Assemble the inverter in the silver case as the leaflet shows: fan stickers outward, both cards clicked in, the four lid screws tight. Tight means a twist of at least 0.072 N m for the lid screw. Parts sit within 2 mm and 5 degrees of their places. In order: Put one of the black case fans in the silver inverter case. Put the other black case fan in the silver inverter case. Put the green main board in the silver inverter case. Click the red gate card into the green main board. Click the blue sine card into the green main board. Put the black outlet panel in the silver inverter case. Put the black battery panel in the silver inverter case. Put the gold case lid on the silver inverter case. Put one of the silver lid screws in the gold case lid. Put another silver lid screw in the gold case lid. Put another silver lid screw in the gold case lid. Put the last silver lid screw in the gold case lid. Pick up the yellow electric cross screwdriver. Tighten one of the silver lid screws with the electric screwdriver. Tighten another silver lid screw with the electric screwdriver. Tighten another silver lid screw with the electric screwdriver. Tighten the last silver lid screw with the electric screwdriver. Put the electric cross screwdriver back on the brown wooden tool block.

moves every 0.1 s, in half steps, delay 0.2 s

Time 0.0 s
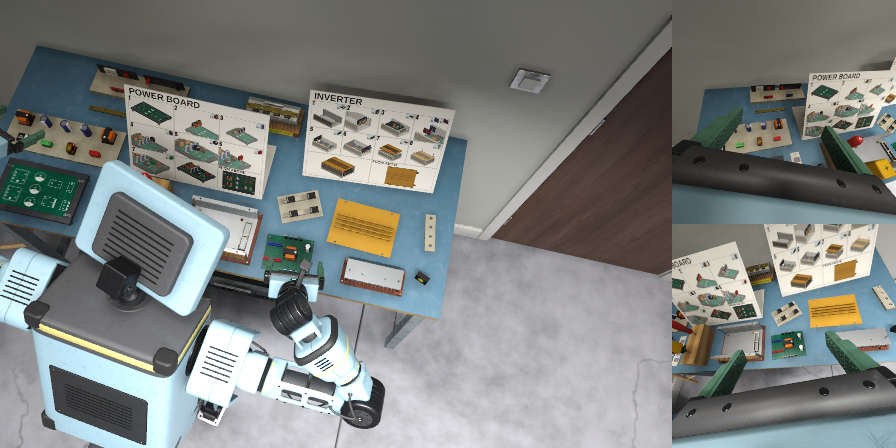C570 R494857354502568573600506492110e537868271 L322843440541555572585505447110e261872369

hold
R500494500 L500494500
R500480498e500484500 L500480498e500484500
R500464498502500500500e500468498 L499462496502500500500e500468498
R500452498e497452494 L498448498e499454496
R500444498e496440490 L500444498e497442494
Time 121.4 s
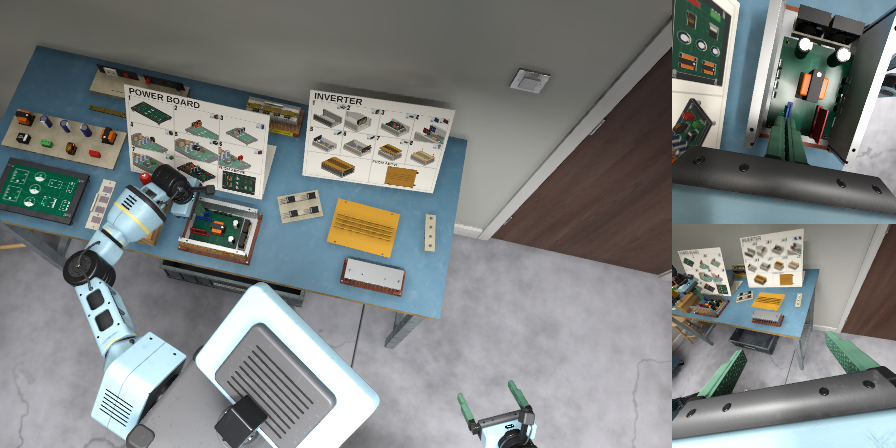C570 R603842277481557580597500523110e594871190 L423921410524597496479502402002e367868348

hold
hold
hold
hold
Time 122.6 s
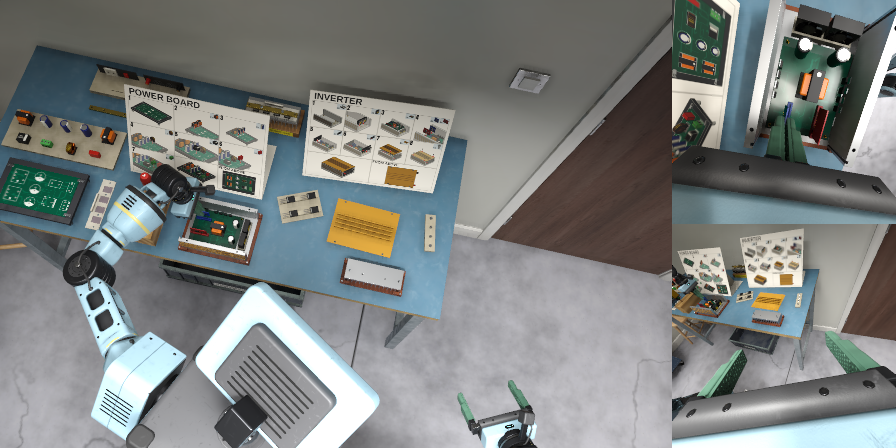C570 R603842277481557580597500523110e594871190 L423921410524597496479502402002e367868348

hold
hold
hold
hold
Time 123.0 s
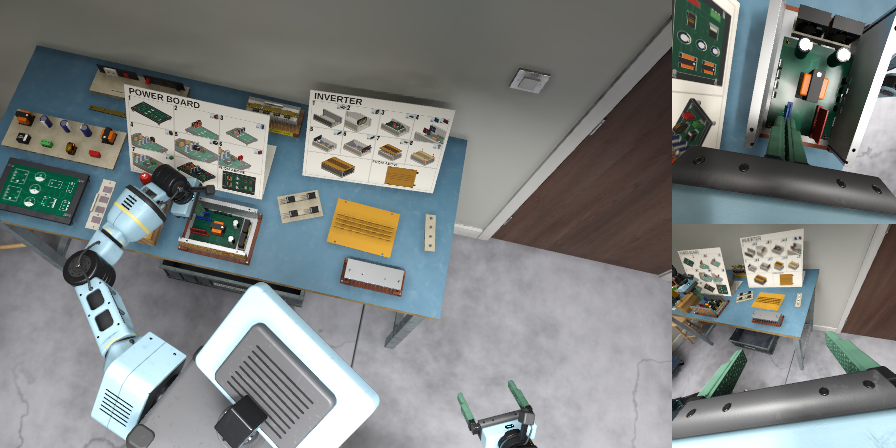C570 R603842277481557580597500523110e594871190 L423921410524597496479502402002e367868348

L499516492492502499500
L500516486490502500500
L500518488490502502500
hold
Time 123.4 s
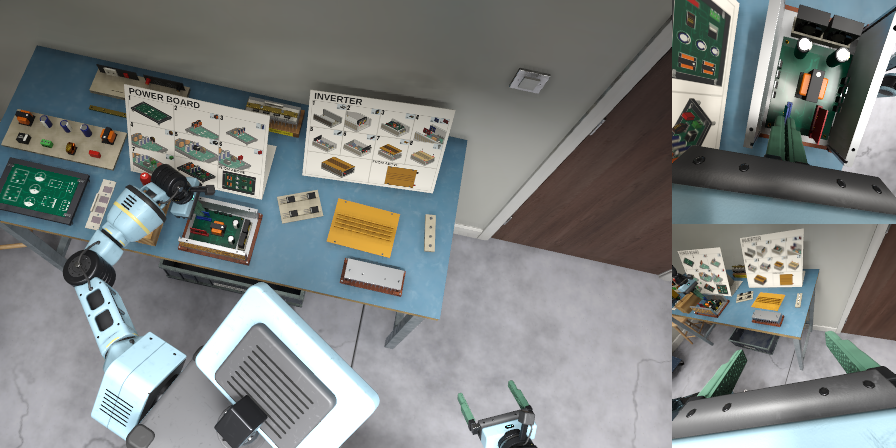C570 R603842277481557580597500523110e594871190 L423921409524597495479500402002e367868348

L500518498496500501500
hold
hold
hold
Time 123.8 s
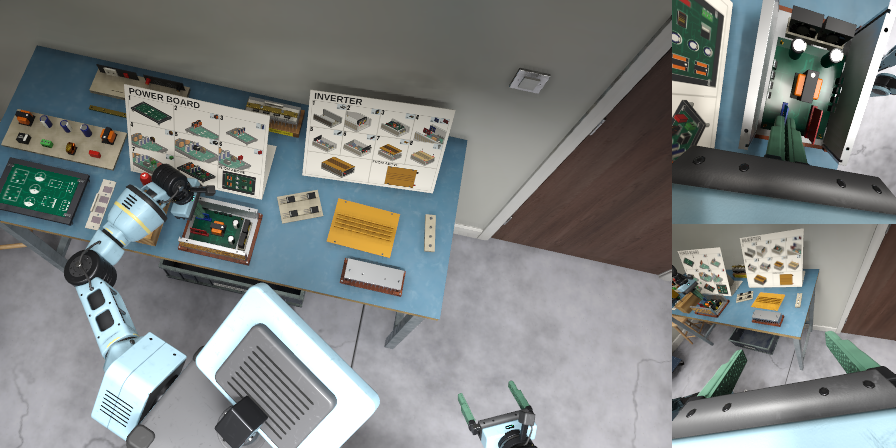C570 R603843277481557580597500523110e594871190 L423921408524597493479498402002e368868348

hold
hold
hold
hold
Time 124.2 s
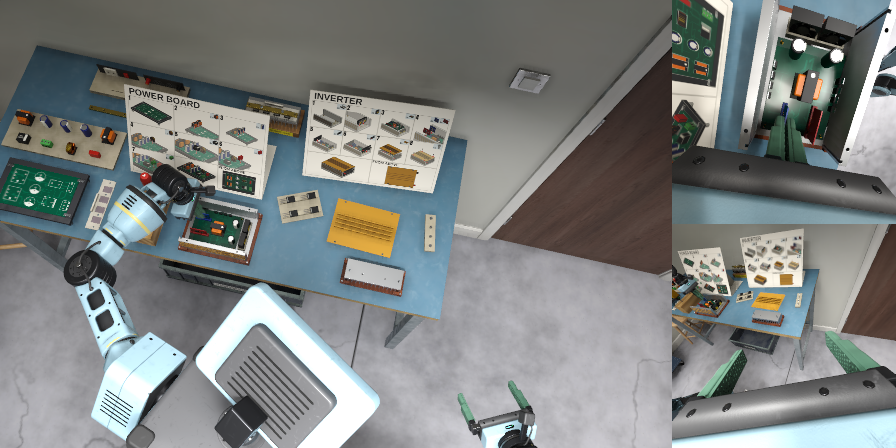C570 R603843277481557580597500523110e594871190 L423921408524597493479498402002e368868348

hold
hold
hold
hold
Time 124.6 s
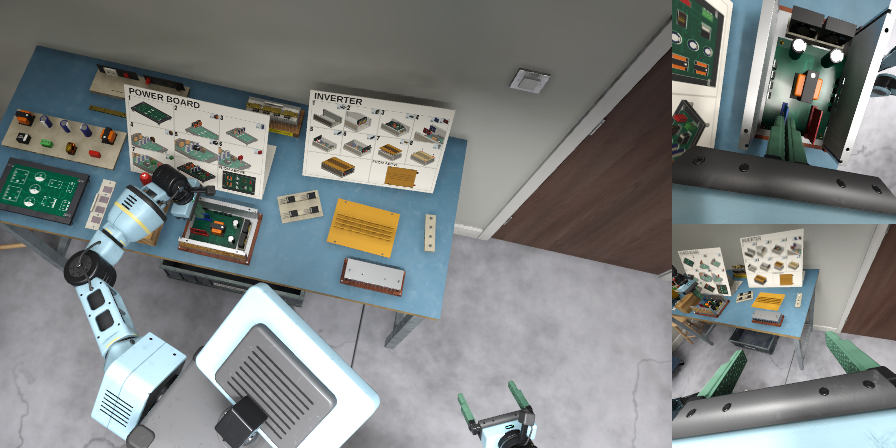C570 R603842277481557580597500523110e594871190 L423921408524597493479498402002e368868348

hold
hold
hold
hold
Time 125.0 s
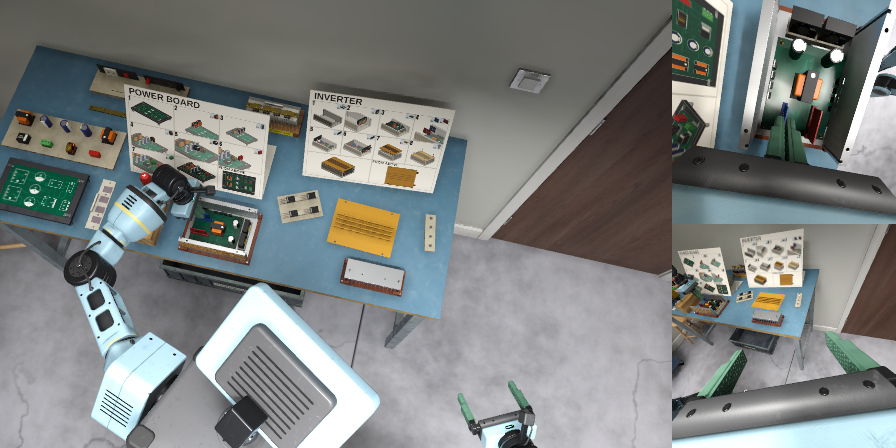C570 R603842277481557580597500523110e594871190 L423921408524597493479498402002e368868348

hold
hold
hold
hold
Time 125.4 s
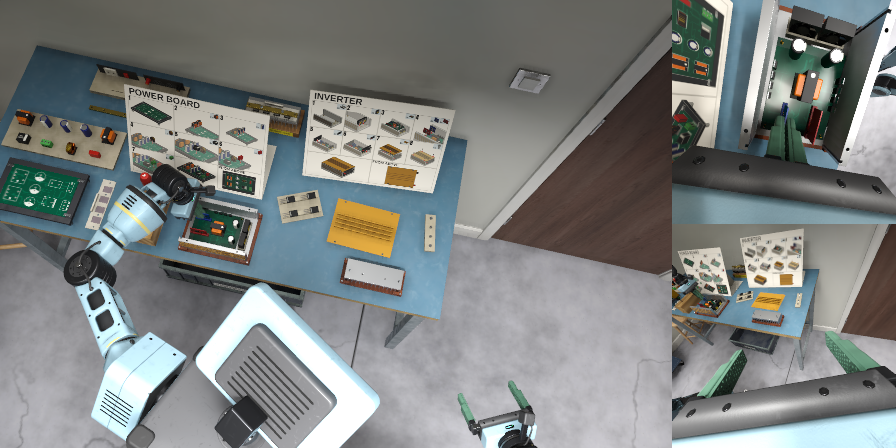C570 R603842277481557580597500523110e594871190 L423921408524597493479498402002e368868348

hold
hold
hold
L498522498
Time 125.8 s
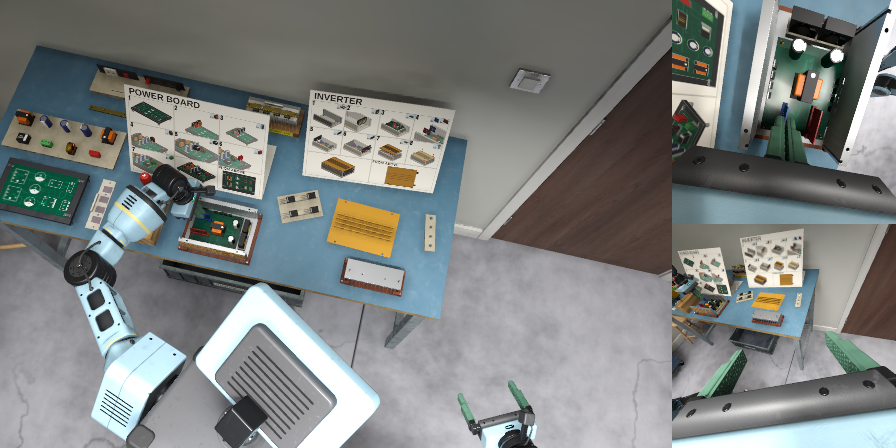C570 R603842277481557580597500523110e594871190 L423921408524597493479498402002e368868348

L496526499
L497530496
L497534496
L497542496
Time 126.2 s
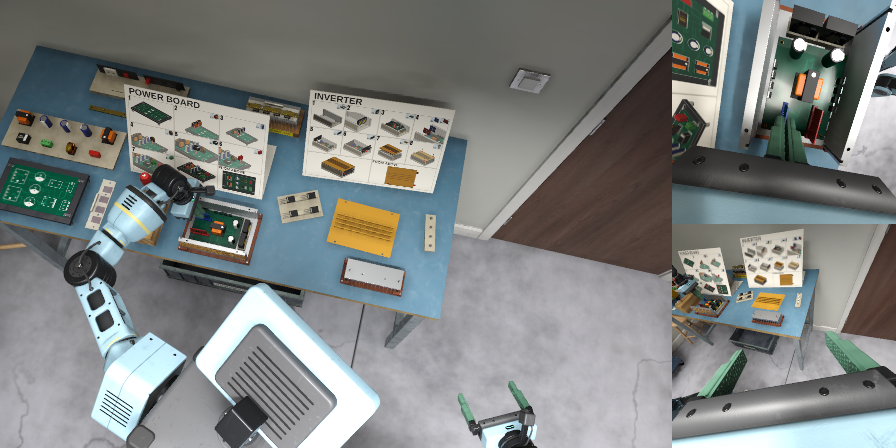C570 R603842277481557580597500523110e594871190 L423922409524597494479499402002e368868348

L495508509498500500500
hold
hold
hold
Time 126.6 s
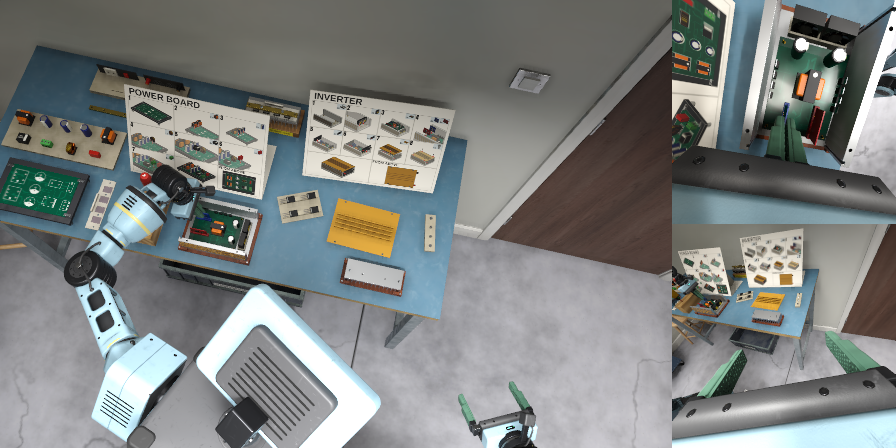C570 R602843278481557580597500523110e594871190 L423921410524597495479500402002e368868348

hold
hold
hold
hold
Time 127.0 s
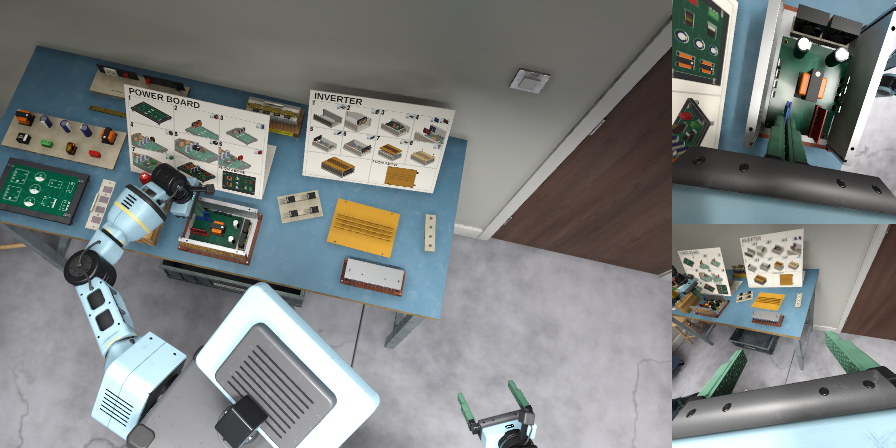C570 R603842277481557580597500523110e594871190 L423921410524597495479500402002e368868348

hold
hold
hold
hold
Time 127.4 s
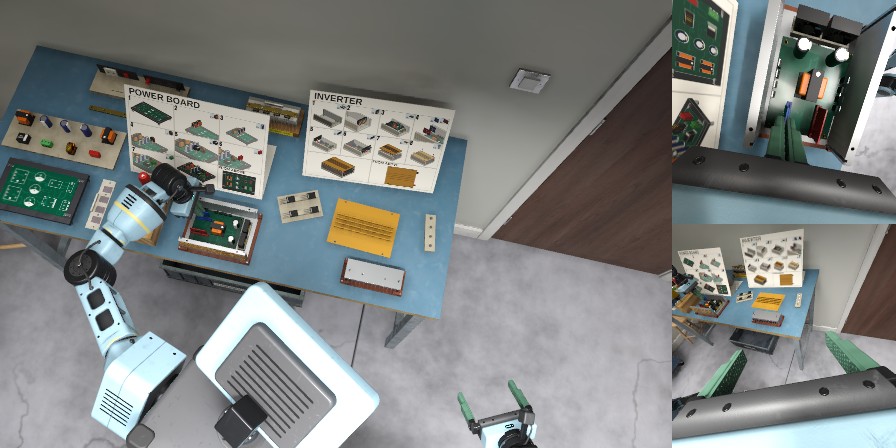C570 R603842277481557580597500523110e594871190 L423921410524597495479500402002e368868348

hold
hold
hold
hold
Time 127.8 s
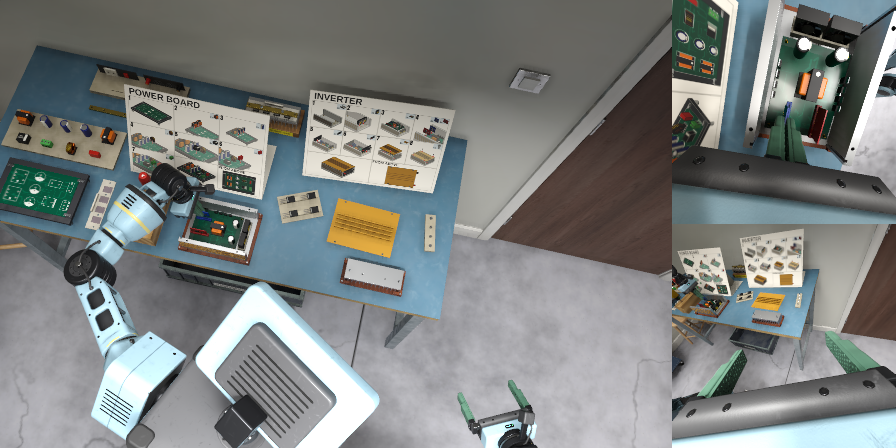C570 R603842277481557580597500523110e594871190 L423921410524597495479500402002e368868348

hold
hold
hold
hold
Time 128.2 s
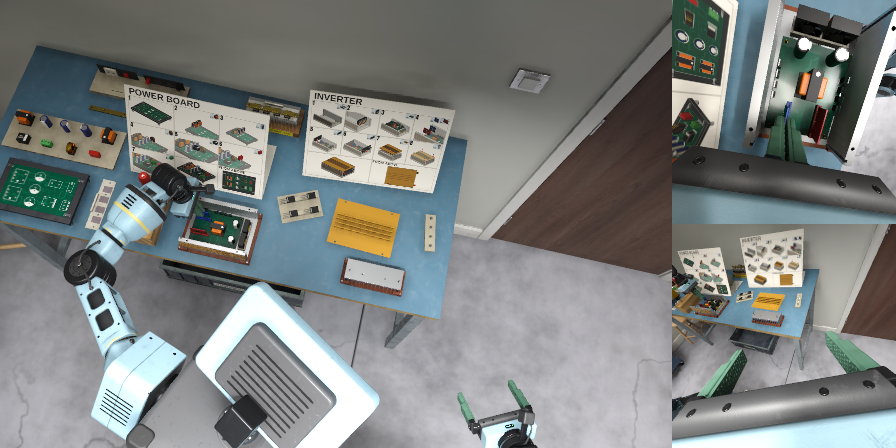C570 R603842277481557580597500523110e594871190 L423921410524597495479500402002e368868348

hold
hold
hold
hold
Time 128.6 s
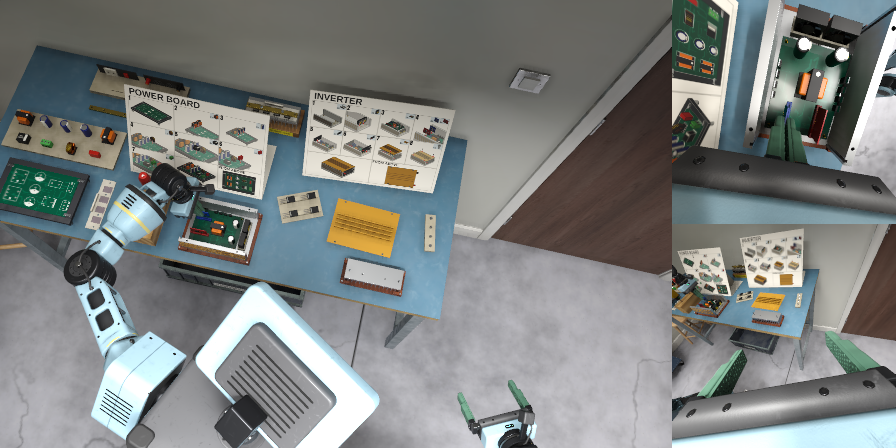C570 R603842277481557580597500523110e594871190 L423922410524597495479500402002e368868348

hold
hold
L498512498
L498514498
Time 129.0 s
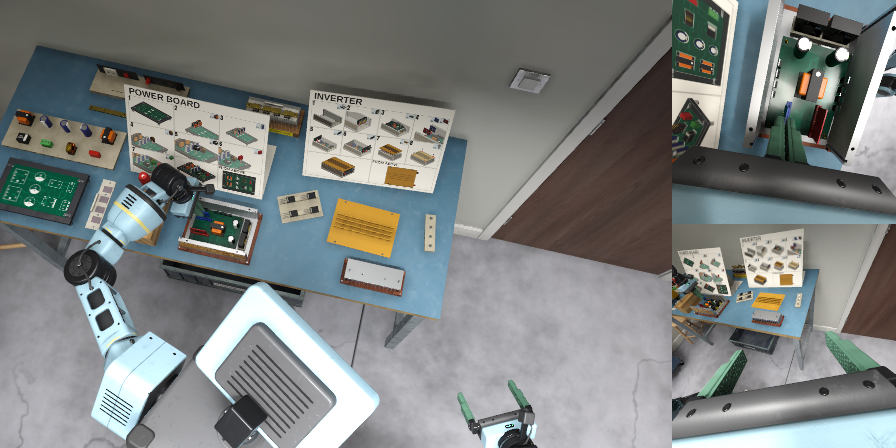C570 R603842277481557580597500523110e594871190 L423922410524597495479500402002e368868348

hold
hold
hold
hold
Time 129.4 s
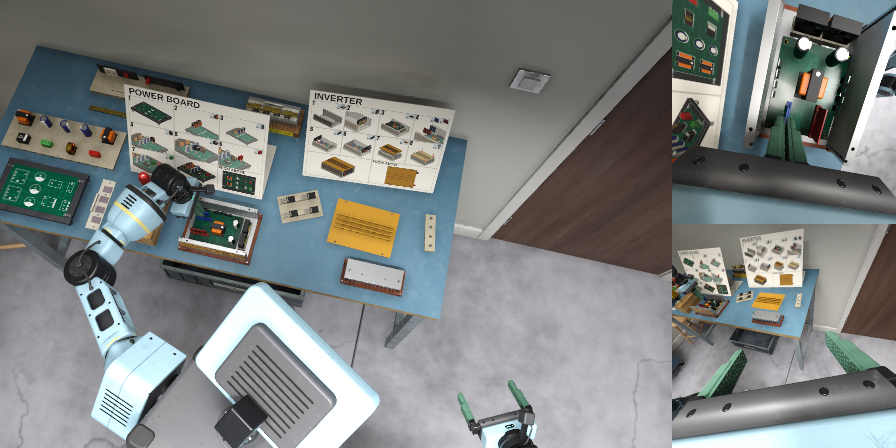C570 R603842277481557580597500523110e594871190 L423922410524597494479500402002e368868348

hold
hold
hold
hold
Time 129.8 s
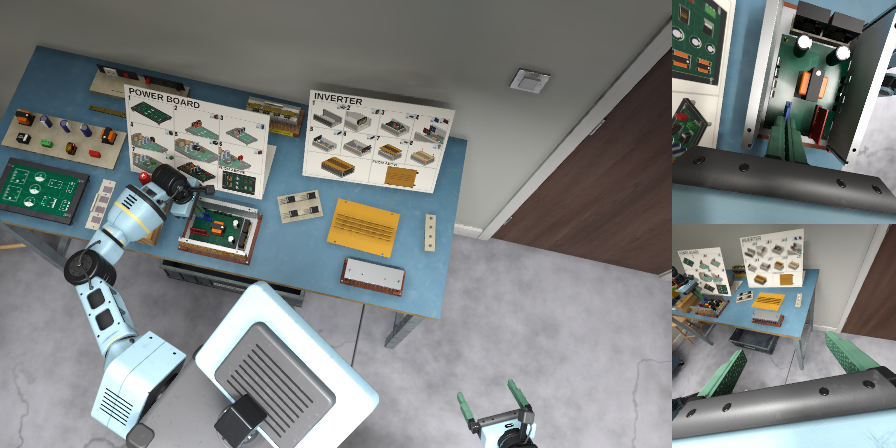C570 R602842278481557580597500523110e594871190 L423923410524597494479499402002e368868348

hold
hold
hold
hold
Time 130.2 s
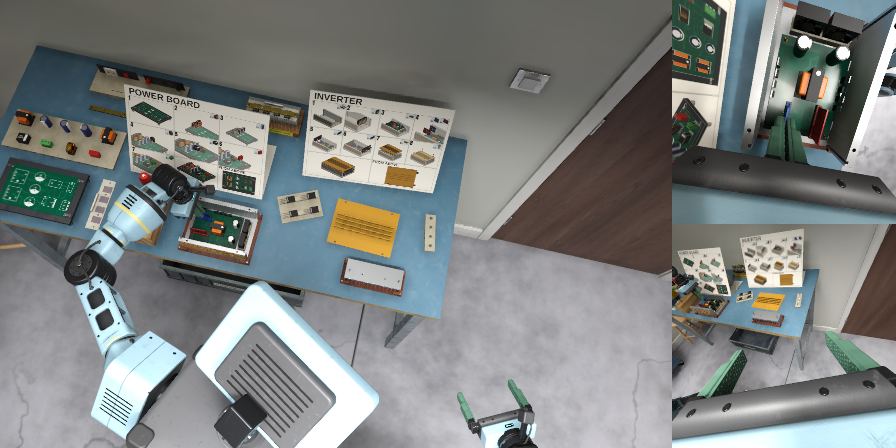C570 R602842278481557580597500523110e594871190 L423923410524597494479499402002e368868348

hold
hold
hold
hold
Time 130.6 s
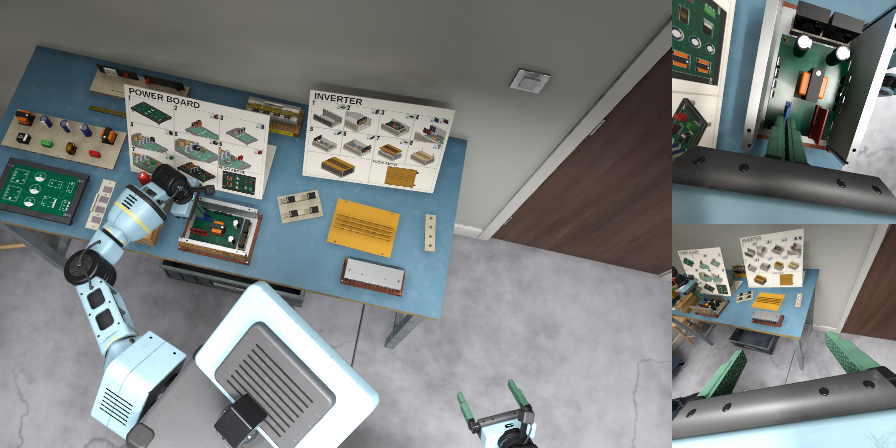C570 R602842278481557580597500523110e594871190 L423923410524597494479499402002e368868348

hold
hold
hold
hold
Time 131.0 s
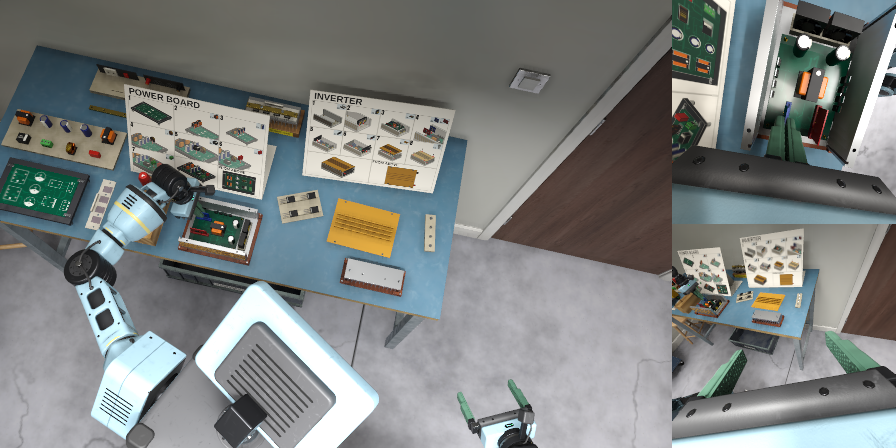C570 R602842278481557580597500523110e594871190 L423923410524597494479499402002e368868348

hold
hold
hold
hold
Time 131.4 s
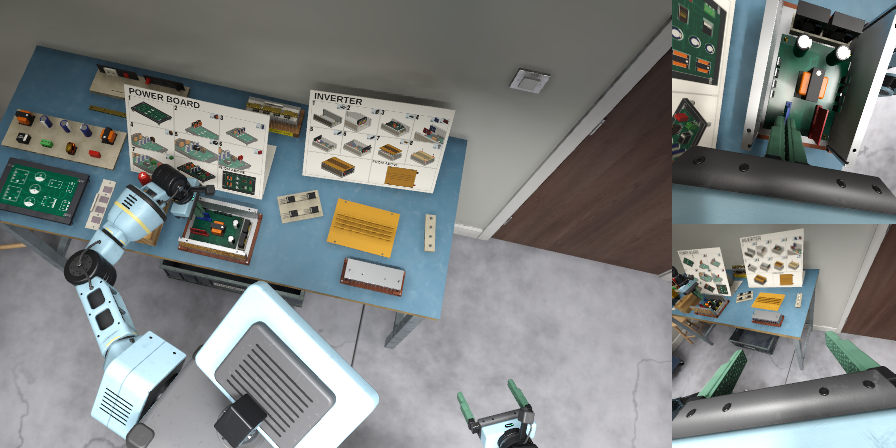C570 R602842278481557580597500523110e594871190 L423923410524597494479499402002e368868348

hold
L499500496
L501496492
L501496494
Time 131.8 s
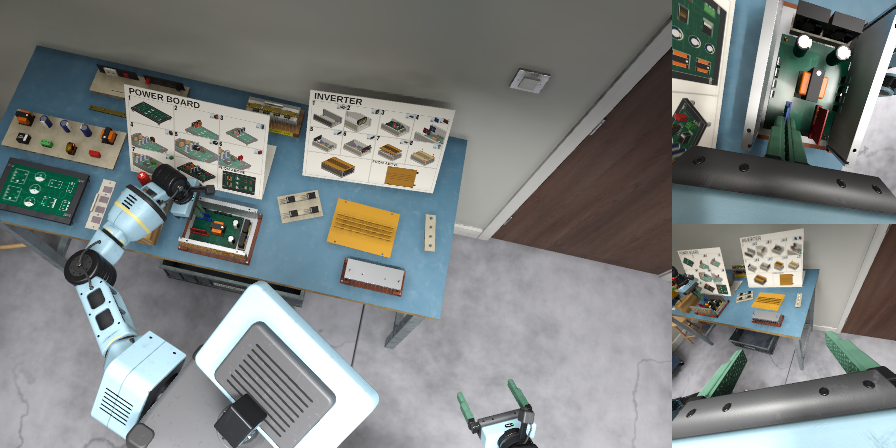C570 R602842278481557580597500523110e594871190 L423923410524597494479499402002e367868348

L502498498500500498500
hold
L498502500
hold
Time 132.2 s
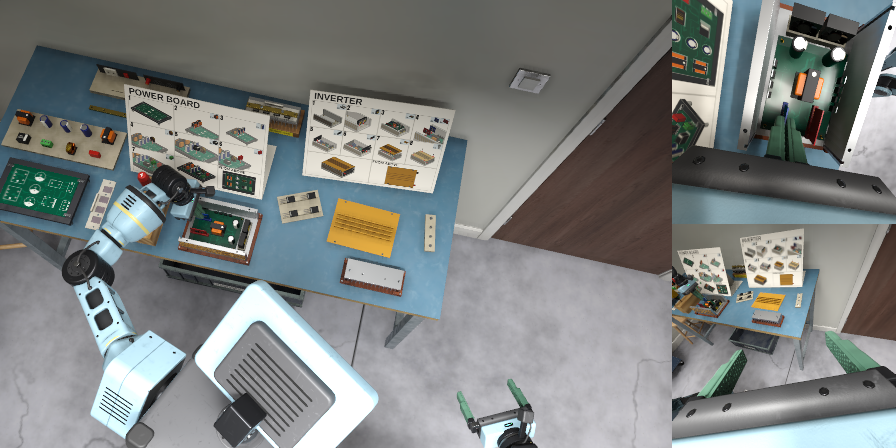C570 R602842278481557580597500523110e594871190 L423922408525597494479499402002e367868348

hold
hold
hold
hold
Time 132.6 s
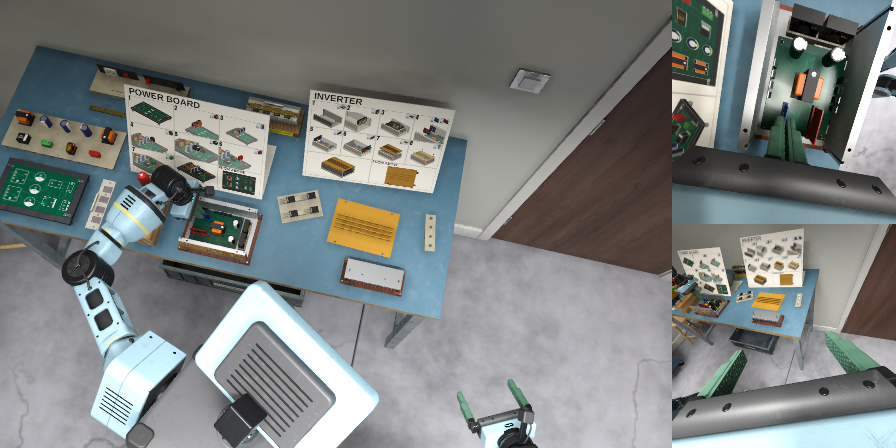C570 R602842278481557580597500523110e594871190 L423922408525597494479499402002e367868348

hold
hold
hold
hold
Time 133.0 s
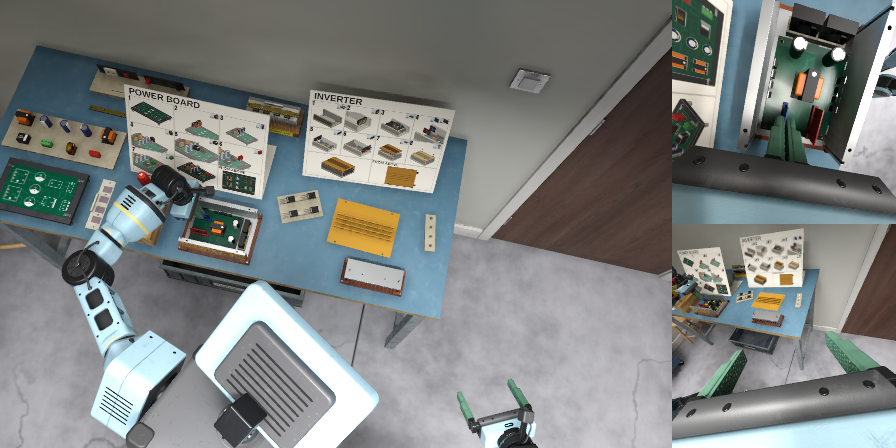C570 R602842278481557580597500523110e594871190 L423922408525597494479499402002e367868348

hold
hold
hold
L500500500
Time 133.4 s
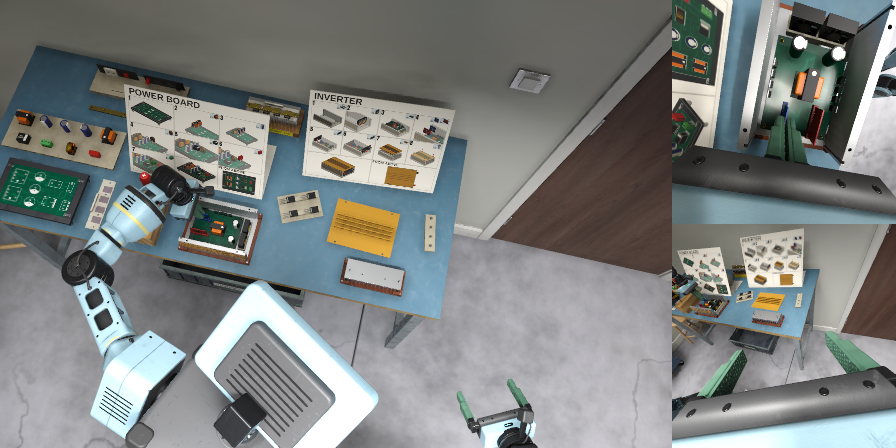C570 R602842278481557580597500523110e594871190 L423922408525597493479499402002e367868348

hold
L500504500
L502510500
L502520500
L500526498
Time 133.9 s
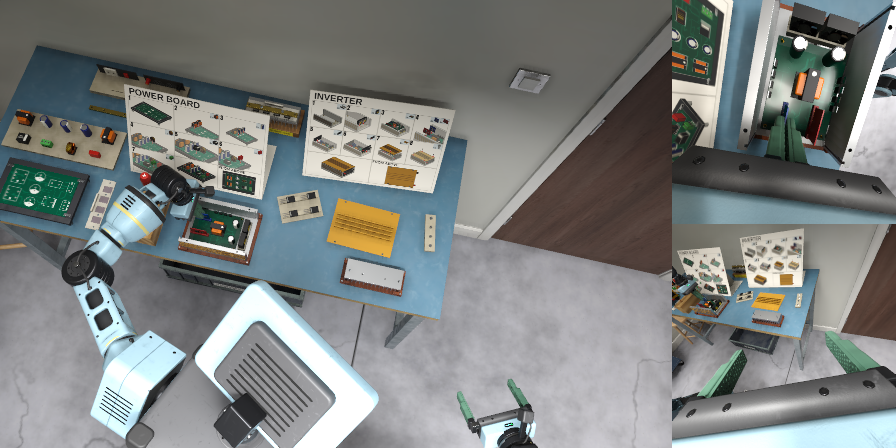C570 R602842278481557580597500523110e594871190 L423923408525597494479499402002e367868348

L498526498
hold
hold
hold
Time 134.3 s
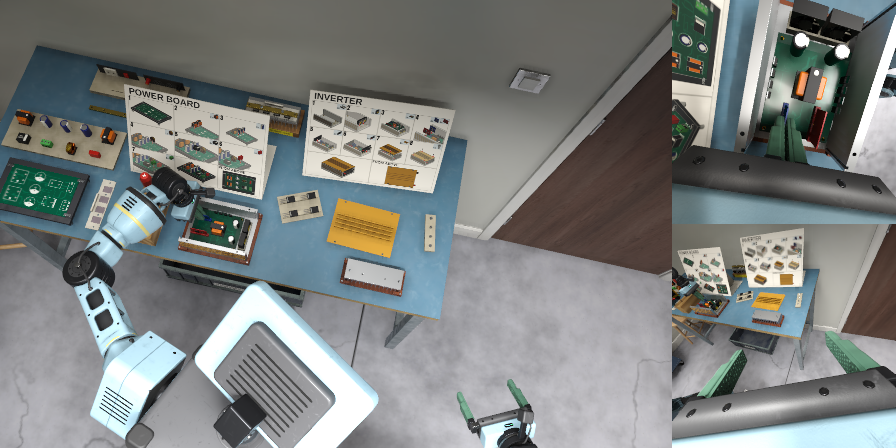C570 R602842278481557580597500523110e594871190 L423925408525597494479499402002e367869348

hold
hold
hold
L500512500500500500514
L500512500500500500511
